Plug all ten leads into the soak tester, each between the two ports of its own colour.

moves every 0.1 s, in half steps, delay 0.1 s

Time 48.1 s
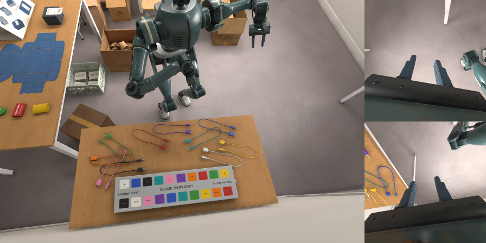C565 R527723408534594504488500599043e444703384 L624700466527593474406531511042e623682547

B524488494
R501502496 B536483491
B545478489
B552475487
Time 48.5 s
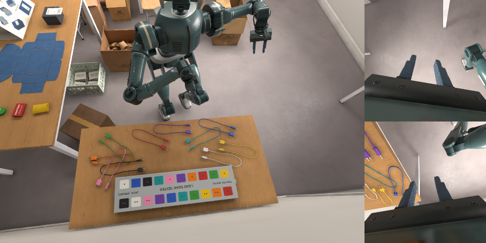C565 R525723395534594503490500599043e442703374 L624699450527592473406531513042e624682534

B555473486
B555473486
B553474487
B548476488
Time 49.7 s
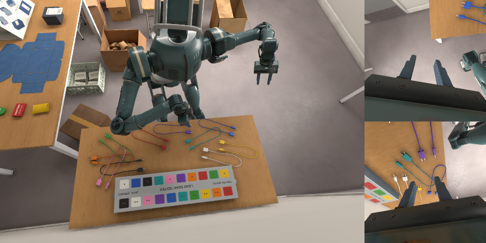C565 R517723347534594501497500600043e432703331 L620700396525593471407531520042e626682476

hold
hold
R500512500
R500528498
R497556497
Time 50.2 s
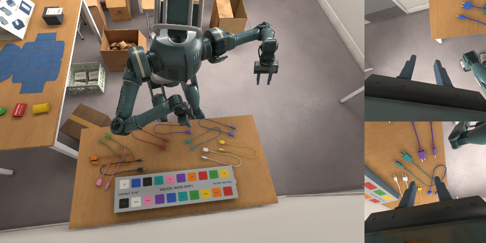C565 R517724347534594501497500600043e432704331 L619700396525593471407531520042e626682476

R497576497
R497580497
R499570496
R500550498
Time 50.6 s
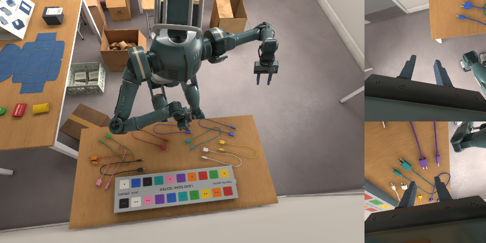C565 R517739346534594501497500600043e428710335 L619700396525593471407531520042e626682476

R500530498
R500514498
hold
hold
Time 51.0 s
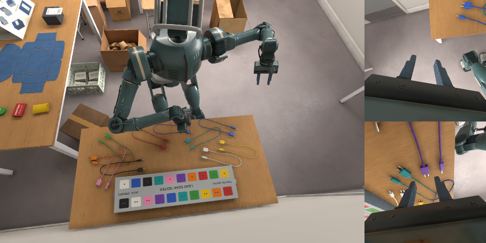C565 R517747346534594501497500600043e426713337 L619700396525593471407531520042e626682476

R500508502501498494500e484496503
R504518501501498485500e464488506
R506530501501500475500e448472507
R506536501500500469500e441460509
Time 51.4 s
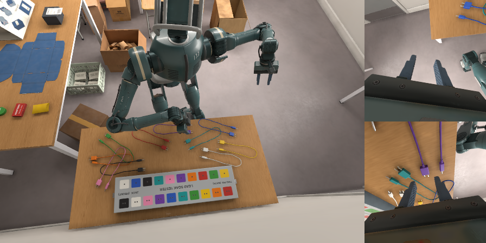C565 R517749346539592502496500600043e422712337 L620700396525593471407531520042e626682476

R504540501501500465500e443460512
R504538501501500467500e452470513
R502532500500500473500e468482511
R500526500500498480500e479488509
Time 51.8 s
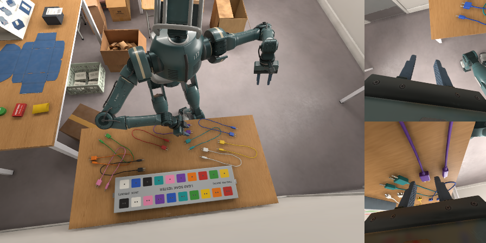C565 R518756347557582502497500600043e411705339 L619700396525593471407531520042e626682476

R500518500e490492502
R500510500e500496498
R500510500500500500460e503498497
R500510500500500502460e504504499
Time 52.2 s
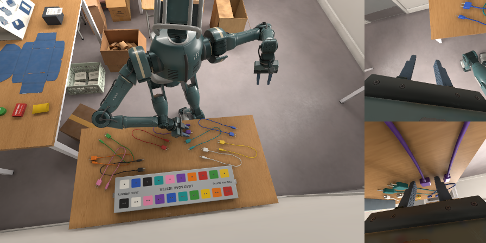C565 R518760347567574503496500600042e408702340 L619699396525593471407531520042e626682476

R500510498498502502461e504504499
Re504504499
hold
hold
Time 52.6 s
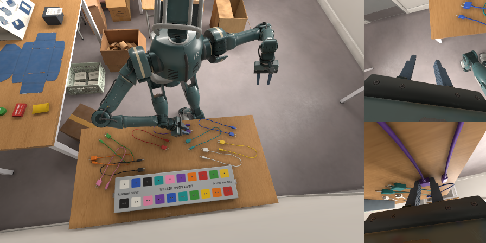C565 R518760348568573503496499600021e408702340 L619700396525593471407531520042e626682476

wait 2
R500502492
R500492492498502502500
R499472494503508503500
R495456495509514504500
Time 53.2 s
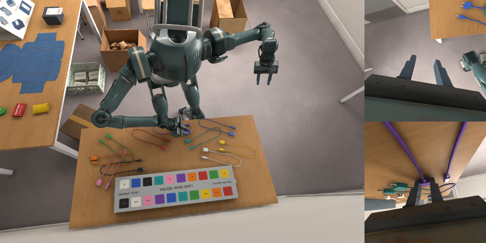C565 R518759347567574502497500600021e408702340 L620700396525593471407531520042e626682476

R486454493515522503500
R479458486517528504500
R472464484519532504500
R469468480519532504500
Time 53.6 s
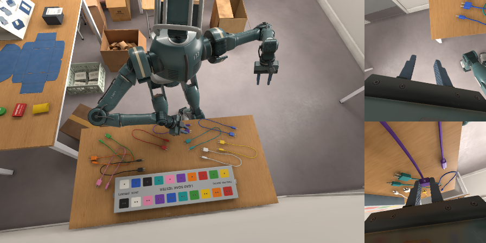C565 R515750345565576499512490599021e405698341 L619699396525593471407531520042e626682476

R465474479517532504500
R462478477517534504500
R462480477517534502500
R462482475517534502500
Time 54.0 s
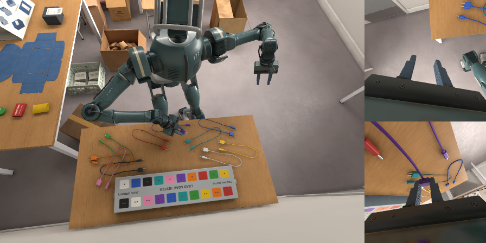C565 R509745341562578495534480592021e399694344 L619699396525593471407531520042e626682476

R460486476516534501500
R460488474516534501500
R458490474516534501500
R460490474516534501500
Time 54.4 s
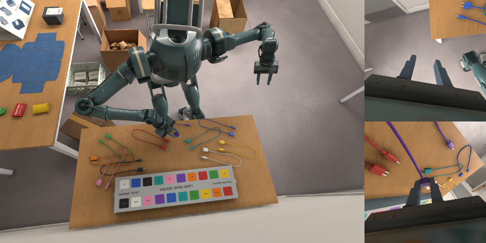C565 R499741335558580489559468574021e393690349 L619699396525593471407531520042e626682476

R460488474516534499500
R460488474514534499500
R458488476514534499500
R458490476514534499500
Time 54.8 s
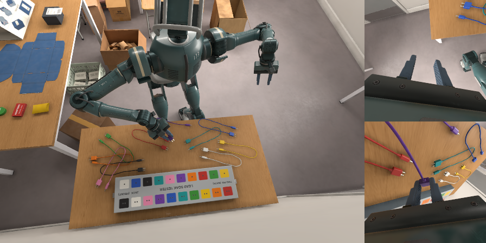C565 R490738329555582484575460552021e387687355 L619700396525593471407531520042e626682476

R460490474514536497500
R460488474514536497500
R460488476514534497500
R458490474512534497500
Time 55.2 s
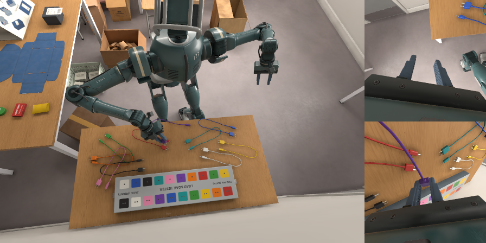C565 R481736324551583478585455526021e383684361 L619700396525593471407531520042e626682476

R460490474511536496500
R460488474511536494500
R460488476511536494500
R458488476511534494500
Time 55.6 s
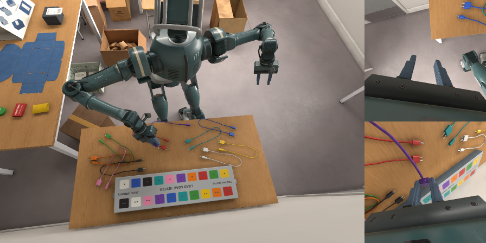C565 R472733318547584473587451498021e380681367 L619700396525593471407531520042e626682476

R458488474511534494500
R460488474511536494500
R460490474511536494500
R460490474510536492500
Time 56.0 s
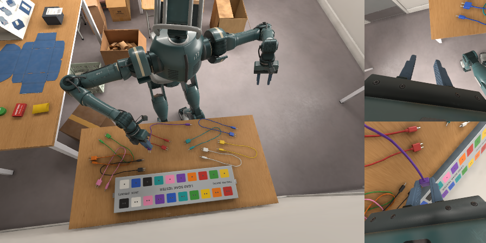C565 R464731313544584469582448475021e377679372 L619699396525593471407531520042e626682476

R460488476508536490500
R460488478507532492500
R476494485505520495500
R492498493
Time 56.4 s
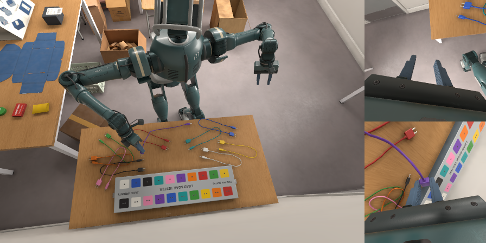C565 R455728307539584463566446448021e376677376 L619700396525593471407531520042e626682476

hold
hold
hold
hold
R500502502
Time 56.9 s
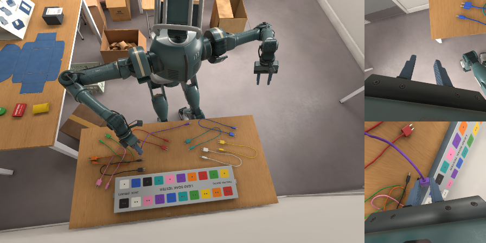C565 R454728306539584462564446446021e376677376 L619700396525593471407531520042e626682476

hold
R500500502
hold
hold
R483494487503516495500
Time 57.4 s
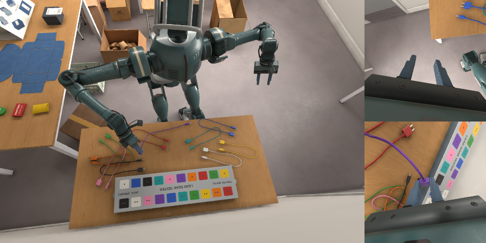C565 R454728307539584462564446446021e376677376 L619700396525593471407531520042e626682476

R466490477506530490500
R461488472508534488500
R461488470508536488500
R463488469506536489500
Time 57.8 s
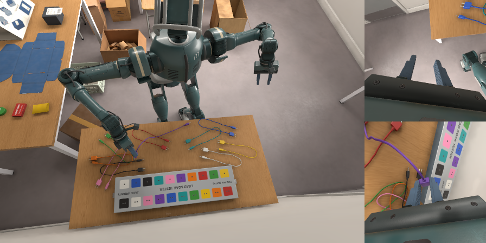C565 R447726302536583459548445431021e375676378 L619700396525593471407531520042e626682476

R466488466506536489500
R470488464506536489500
R475490460505534487500
R482490457505534487500
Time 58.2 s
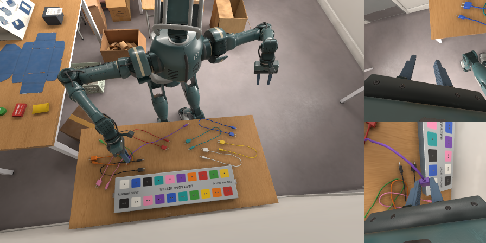C565 R441724295532583454525446420021e375676378 L619700396525593471407531520042e626682476

R492492455505536485500
R504494454503536485500
R515496456503534485500
R526498460503534485500
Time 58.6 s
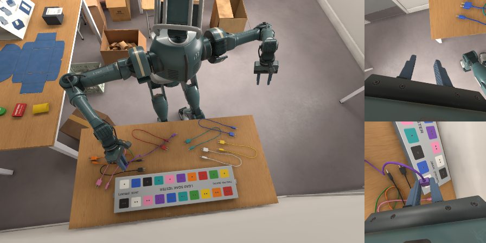C565 R439722284528581448494448415021e377678372 L619699396525593471407531520042e626682476

R533500464502534483500
R538502469502534483500
R541504473502534483500e522508458
R544504474500534482500
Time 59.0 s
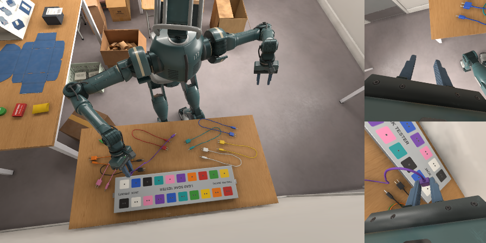C565 R447723277524579444467452419021e382682363 L619699396525593471407531520042e626682476

R542504477500534482500
R543506481502534481500
R545504480500532482500
R545506480500532480500
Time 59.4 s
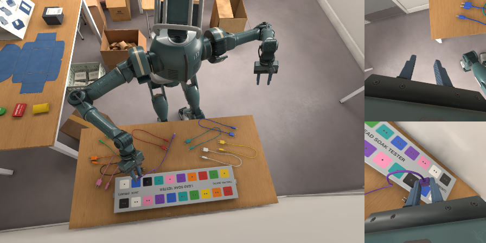C565 R455724272520577440444458428021e388684355 L619700396525593471407531520042e626681476

R544506478500532480500
R544506478500532480500
R544504478499532478500
R542508479497532478500
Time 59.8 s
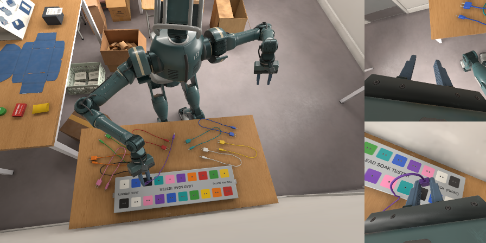C565 R466725267516574435421470447021e395687347 L619700396525593471407531520042e626681476

R540512479497532478500e537514472
R539520481497530478500e537514474
R535526480497530478500
R525536482497530476500
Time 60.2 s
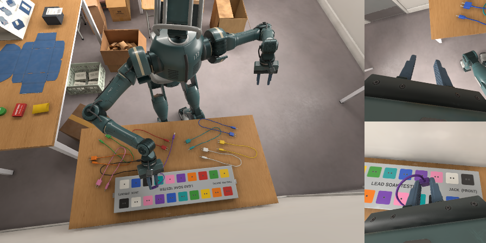C565 R475728263511571430407483468021e403691340 L620700396525593471407531520042e626682476

R517540486497528476500
R510540490498524480500
R507534492497516486500
R501524496499508494500
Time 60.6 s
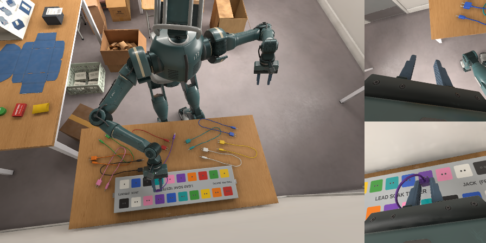C565 R478737260508568427401498487021e409697338 L620700396525593471407531520042e626682476

R500514500
R500506500
R500502500500500500500
hold
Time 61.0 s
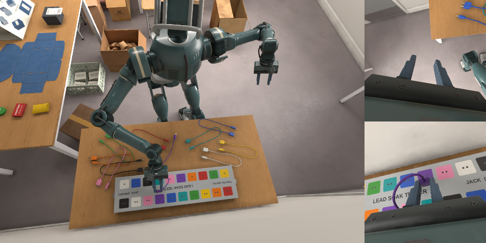C565 R478739259508568427401500489021e410699338 L619700396525593471407531520042e626682476

hold
hold
hold
hold
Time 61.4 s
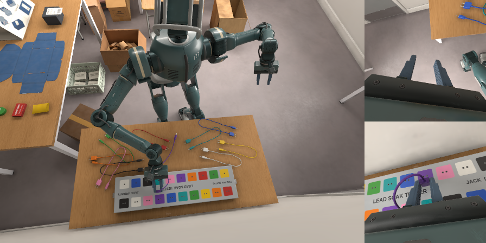C565 R479739259508568427401500489021e410699338 L619700396525593471407531520042e626682476

hold
R502502483504500499500
R505504466506498501500
R508506461
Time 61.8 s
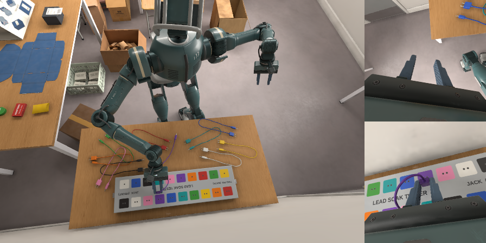C565 R479740258508568428401500489021e411699338 L619699396525593471407531520042e626682476

R507508468
R506508478
R502508489
R501508496
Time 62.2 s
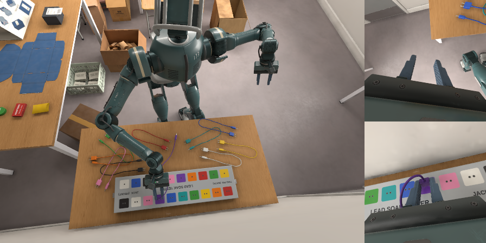C565 R480741251508570429401500488021e416700335 L619700396525593471407531520042e626682476

R500510498
R500512500
R500514500
R500518500
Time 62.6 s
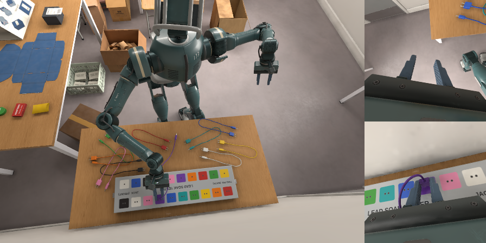C565 R480744250508570429401500488021e416700335 L619700396525593471407531520042e626682476

R500522500
R500520500
R500518500
hold
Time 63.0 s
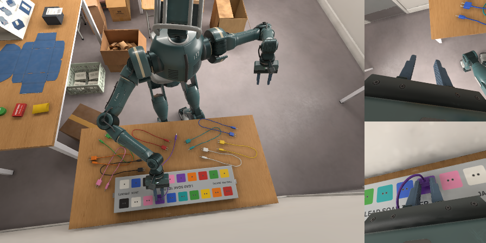C565 R480746250508569428401500488021e416702335 L619699396525593471407531520042e626682476

hold
R500526500
R500536500
R500542500
R500544500506500501500
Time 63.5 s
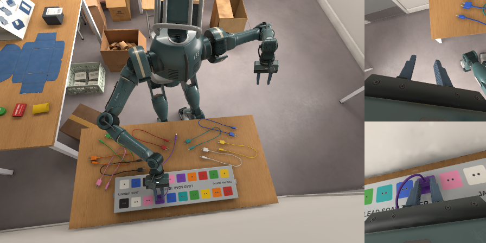C565 R480746250508568427401500489021e416702336 L619699396525592471407531520042e626682476

R500542500
R500534500
R500520500
R500506500
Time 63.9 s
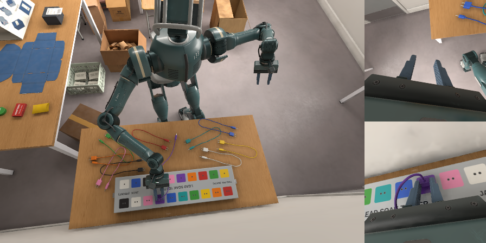C565 R480747250508568427401500489021e417703336 L619700396525592471407531520042e626682476

R500500500
R500494500
hold
hold
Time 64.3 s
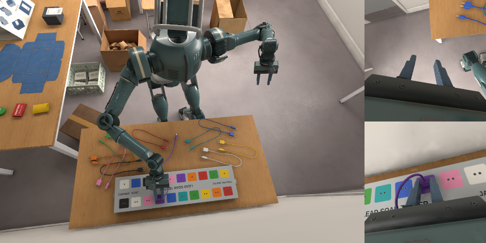C565 R480747250508570429401500489021e416702336 L620700396525593472407531520042e626682476

R500494502500500500514
hold
hold
hold
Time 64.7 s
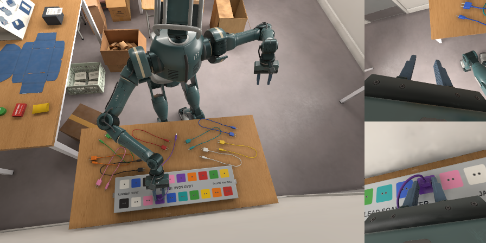C565 R480746250508569428401500489030e416702336 L620699396525593471407531520042e626682476

hold
hold
R499494504
R499484515e486486503
R497466535504500499497
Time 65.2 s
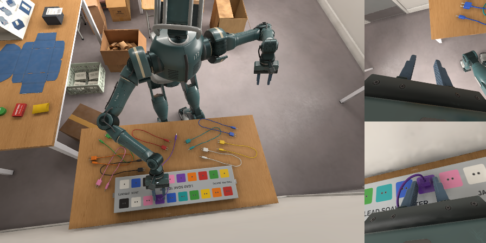C565 R480746251508570429401500489035e416702336 L619700396525593471407531520042e626682476

R494444559512502499500
R494434577520504498500
R501436590528504496500
R509452600534506497500
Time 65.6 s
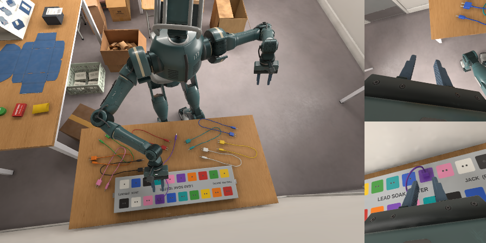C565 R479737260508573433401501490032e410696337 L619699396525593471407531520042e626682476

R521472606538508496500
R530488610538508496500
R536498611536508498500e518494488
R538504610536508498500e522498487
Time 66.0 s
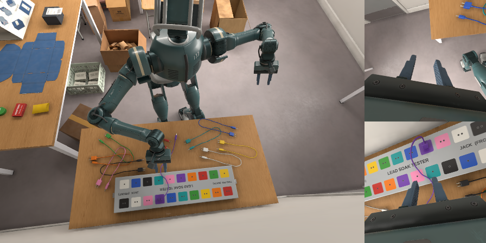C565 R483728285508589455400507496032e410693337 L619700396525593471407531520042e626682476

R536510611536508498500e528502486
R536516611537508500500e530514487
R536518609537508500500e532516487
R537526607537508500500
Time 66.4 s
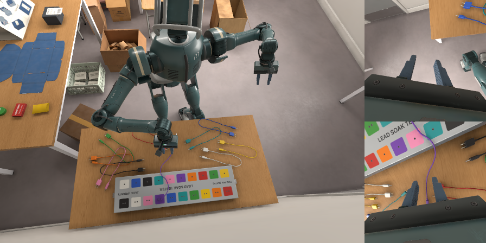C565 R490729309506598479400507504032e415693334 L619700396525593471407531520042e626682476

R535536603537508500500
R529548588535508501500
R522562565535508503500
R514560538531508501500
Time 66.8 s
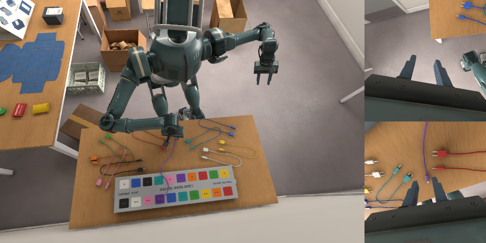C565 R497737330505600505401504512032e422699332 L620699396525593471407531520042e626682476

R506546517525506501500
R501526506516504501500
R500510500
hold
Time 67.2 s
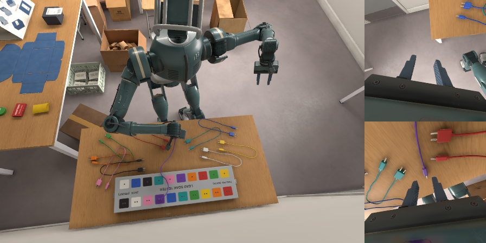C565 R499747336504597523402500518032e423705334 L619699396525593471407531520042e626682476

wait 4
R500500498
hold
hold
hold
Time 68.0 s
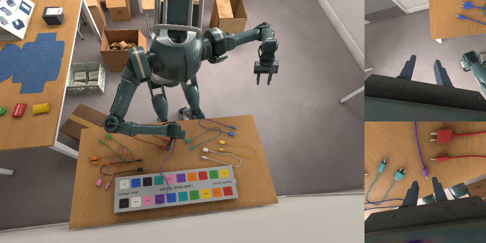C565 R499747336505597524402500518032e423705334 L619700396525593471407531520042e626682476

R498508502506500499500
R499518504516500499500
R501528506524498497500
R502534508529498494500
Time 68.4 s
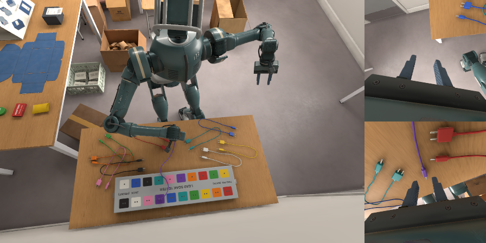C565 R499750336505595531402500517032e423706334 L619699396525593471407531520042e626682476

R502538508533500493500
R501536506534500495500
R501530504526498496500
R498524502518498496500
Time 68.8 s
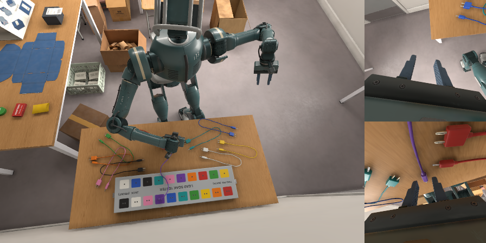C565 R499757337509584553401500517032e424711336 L619700396525593471407531520042e626682476

R500518502510500498500
R500510500
R500504500
hold
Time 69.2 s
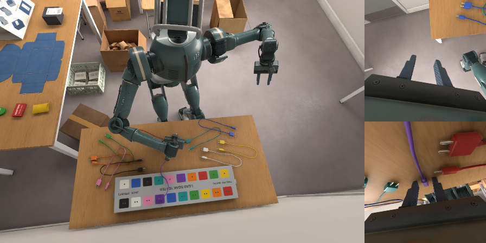C565 R499760338510581558401500516032e426714337 L619699396525593471407531520042e626682476

hold
R500502498500500500468
hold
R500502500
hold
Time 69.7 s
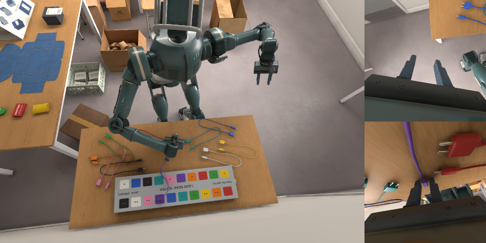C565 R499760337510581558401500516015e426714337 L619699396525593471407531520042e626682476

hold
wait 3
R500494500
R500484500498500500500
R501466496492500502500
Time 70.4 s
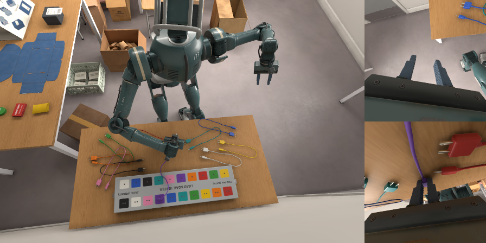C565 R499760338510581558401500516011e426714337 L619700396525593471407531520042e626682476

R502456491484500503500
R502454483475502505500
R503456475467502509500
R505462468465500510500
